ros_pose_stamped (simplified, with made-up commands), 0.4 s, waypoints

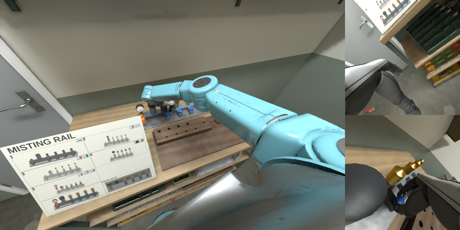R 590 -278 911, -2 -1 -100, 8 -100 1, 19, tips 15 29 124, 24 62 125, 6 63 125. L 150 400 754, 0 0 -100, -100 0 0, 96, tips 15 12 123, 21 -106 124, 4 -106 125. Base. Head -30 46. Camera 117 -40 1432, 61 -35 -71, -50 -87 0
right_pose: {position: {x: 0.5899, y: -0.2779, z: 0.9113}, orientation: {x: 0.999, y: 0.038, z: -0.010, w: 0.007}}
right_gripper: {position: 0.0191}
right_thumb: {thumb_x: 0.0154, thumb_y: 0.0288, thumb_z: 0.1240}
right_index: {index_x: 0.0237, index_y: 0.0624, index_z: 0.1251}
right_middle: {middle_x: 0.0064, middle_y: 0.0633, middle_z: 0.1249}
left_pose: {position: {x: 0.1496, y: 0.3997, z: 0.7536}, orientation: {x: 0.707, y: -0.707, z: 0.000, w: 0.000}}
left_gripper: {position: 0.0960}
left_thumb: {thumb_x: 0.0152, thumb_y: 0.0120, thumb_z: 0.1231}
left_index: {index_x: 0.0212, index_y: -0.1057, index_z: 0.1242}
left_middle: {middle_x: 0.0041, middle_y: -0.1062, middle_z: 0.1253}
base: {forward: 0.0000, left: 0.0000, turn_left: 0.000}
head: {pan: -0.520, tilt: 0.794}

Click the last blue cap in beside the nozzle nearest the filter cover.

right_pose: {position: {x: 0.5899, y: -0.2784, z: 0.9010}, orientation: {x: 0.999, y: 0.037, z: -0.010, w: 0.007}}
right_gripper: {position: 0.0041}
right_thumb: {thumb_x: 0.0174, thumb_y: 0.0492, thumb_z: 0.1170}
right_index: {index_x: 0.0218, index_y: 0.0515, index_z: 0.1221}
right_middle: {middle_x: 0.0056, middle_y: 0.0535, middle_z: 0.1208}
left_pose: {position: {x: 0.1497, y: 0.3996, z: 0.7536}, orientation: {x: 0.707, y: -0.707, z: 0.000, w: 0.000}}
base: {forward: 0.0000, left: -0.0001, turn_left: 0.000}
